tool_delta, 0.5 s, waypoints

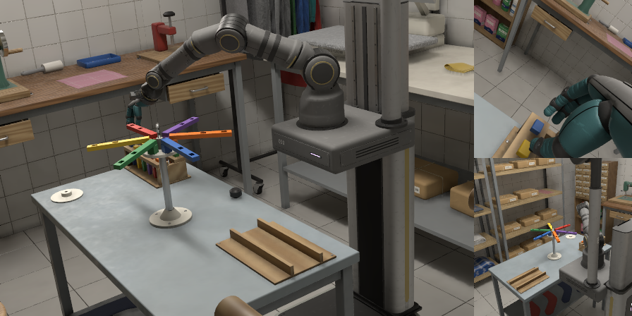R -396 622 2022, -24 97 -10, -55 -5 83, 29, tips 13 18 105, 17 60 106, 3 60 105. Base. Camera 775, -3 35 94, 100 9 0

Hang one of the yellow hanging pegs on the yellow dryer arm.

R500500500500500500524t501473500i496526499m502475463 B500500500
